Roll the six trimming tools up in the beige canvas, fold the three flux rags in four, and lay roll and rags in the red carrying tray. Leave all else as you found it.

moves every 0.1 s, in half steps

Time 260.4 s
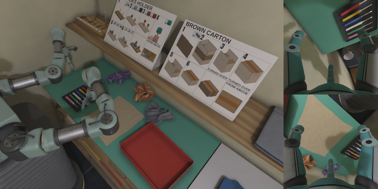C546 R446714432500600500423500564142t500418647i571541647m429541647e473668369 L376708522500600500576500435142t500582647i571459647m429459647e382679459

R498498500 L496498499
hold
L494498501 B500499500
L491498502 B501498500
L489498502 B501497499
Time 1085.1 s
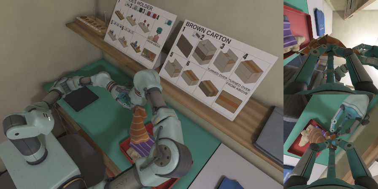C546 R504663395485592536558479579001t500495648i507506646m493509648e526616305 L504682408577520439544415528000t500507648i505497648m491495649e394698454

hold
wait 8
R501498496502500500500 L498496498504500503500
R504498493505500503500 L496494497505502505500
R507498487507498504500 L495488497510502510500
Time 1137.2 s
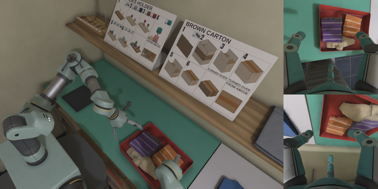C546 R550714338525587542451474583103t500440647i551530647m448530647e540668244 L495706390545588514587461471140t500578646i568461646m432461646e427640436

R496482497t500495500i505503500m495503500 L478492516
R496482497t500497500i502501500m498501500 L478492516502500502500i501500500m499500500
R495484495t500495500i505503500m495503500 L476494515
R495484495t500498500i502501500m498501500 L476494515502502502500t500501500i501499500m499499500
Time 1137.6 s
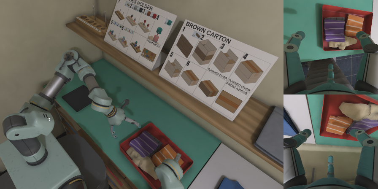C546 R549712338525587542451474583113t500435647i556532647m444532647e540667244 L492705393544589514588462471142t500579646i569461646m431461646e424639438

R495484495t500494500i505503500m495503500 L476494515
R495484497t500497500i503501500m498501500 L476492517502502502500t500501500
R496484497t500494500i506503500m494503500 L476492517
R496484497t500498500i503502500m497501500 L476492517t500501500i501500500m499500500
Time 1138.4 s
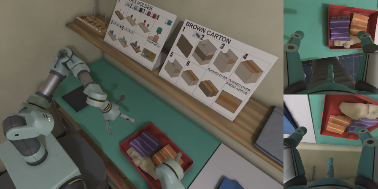C546 R549708336525587542451474583136t500424647i566538647m434538647e539667243 L485704398542590515588464469142t500581646i571459646m430460646e416638442

R495486497t500494500i505503500m495503500 L476494517
R495486497t500497500i503501500m497501500 L476494517502502502500
R496488497t500496500i504502500m496502500 L478494516m500500501
R496490497 L483494513i501499500
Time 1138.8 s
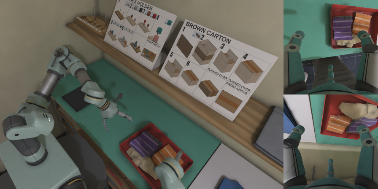C546 R549706336526588541451475584142t500419647i571541647m429540647e539666243 L482703401541590515588465468142t500582646i570460647m428459646e411638443

L488496508502500500500
hold
R498496500
hold
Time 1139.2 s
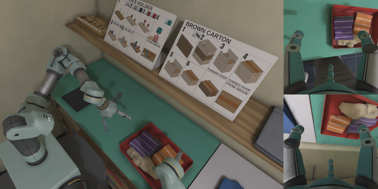C546 R549706336525588541451475584142t500418647i571541647m429541647e539666243 L481703402541590516588466468142t500582646i571459647m429459647e410638443

hold
hold
hold
hold
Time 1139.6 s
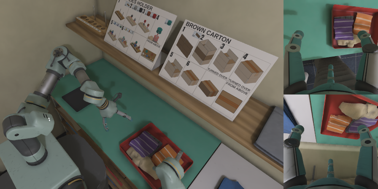C546 R549706336525588541451475584142t500418647i571541647m429541647e539666243 L481703402541590516588466468142t500582646i571459647m429459647e410638443

hold
hold
hold
hold
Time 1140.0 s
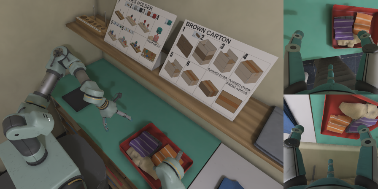C546 R549706336525588541451475584142t500418647i571541647m429541647e539666243 L481703402541590516588466468142t500582646i571459647m429459647e410638443

done
